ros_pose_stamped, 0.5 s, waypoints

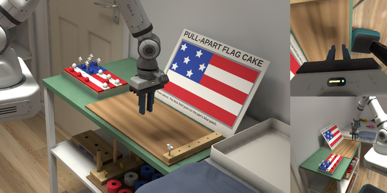R 487 -214 109, 0 0 -100, -97 -22 0, 22. Base. Camera -118 -1354 803, 42 79 -45, 89 -44 5
pose: {position: {x: 0.4870, y: -0.2144, z: 0.1095}, orientation: {x: -0.782, y: 0.624, z: -0.001, w: 0.002}}
gripper: {position: 0.0216}
base: {forward: 0.0000, left: 0.0000, turn_left: 0.000}

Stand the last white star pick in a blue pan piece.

pose: {position: {x: 0.4935, y: -0.3754, z: 0.0926}, orientation: {x: -0.782, y: 0.623, z: 0.000, w: 0.000}}
base: {forward: 0.0001, left: 0.0000, turn_left: 0.000}
